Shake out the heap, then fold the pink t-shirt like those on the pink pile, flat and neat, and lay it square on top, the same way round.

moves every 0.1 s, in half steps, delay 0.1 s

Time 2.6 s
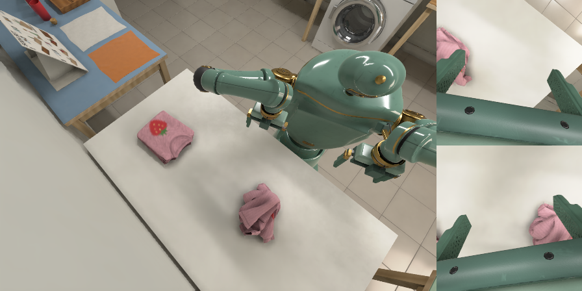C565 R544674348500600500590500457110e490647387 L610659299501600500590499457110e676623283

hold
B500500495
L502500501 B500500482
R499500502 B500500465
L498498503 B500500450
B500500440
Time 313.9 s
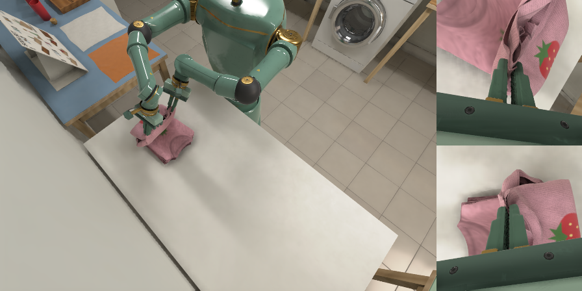C565 R423694358469592475421490560003e423640441 L447699387458581460410469531007e527641367

R502500501 L500498500
R506504499 L504502498
R509508494500500503500 L508508496502498501500
R514514491 L513512492503498502500
R518518489500500503500 L518516489502496504500
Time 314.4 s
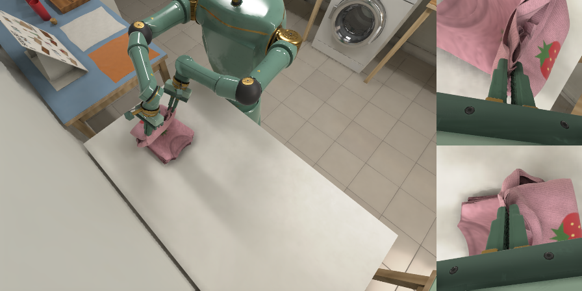C565 R424695357468592475421489560003e424641440 L447700386458582460410469530007e527641367

R520520487500500503500 L520520487502496504500
R520522487502500504500 L518520489502498504500e521506486
R520522487 L518518489503498502500e518494489
R519520484499500504500 L517518488503496502500e518498489
R521520486499500504500 L517520488503496502500e518508489
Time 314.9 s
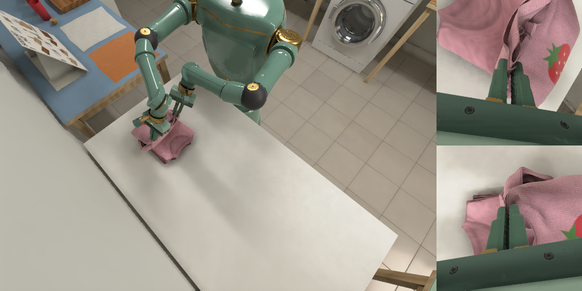C565 R429702353466591476422486561003e431645435 L453705382456581461410465527007e533643363

R521522486 L518520489502496504500
R520522487500500503500 L518518486502496504500
R520520487502498504500 L517520488505496504500
R520520487502498504500 L517520488505496504500
R521522486 L518520489504496505500
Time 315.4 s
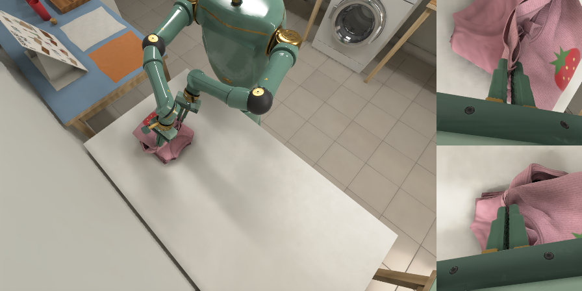C565 R434708349463590477422484561003e437648431 L457710379455581462411461522007e538647360

R521520486500500503500 L517520488504496505500
R521520486502500504500 L517520488505496504500
R521520486502500504500 L517520488505496504500
R520520487 L517520488
R517518490500500503500 L512516491500498503500
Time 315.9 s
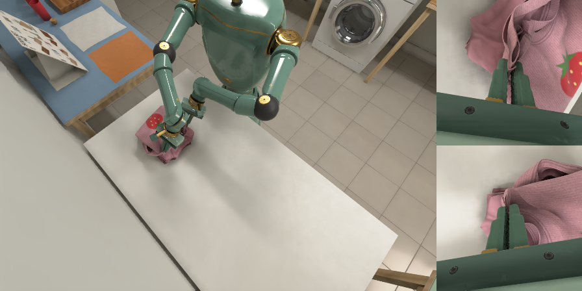C565 R439714345461590479423480560003e448653427 L461716376454581463411457518007e544652357

R512512494 L509512494
R507506498502500501500 L507506498
hold
hold
hold
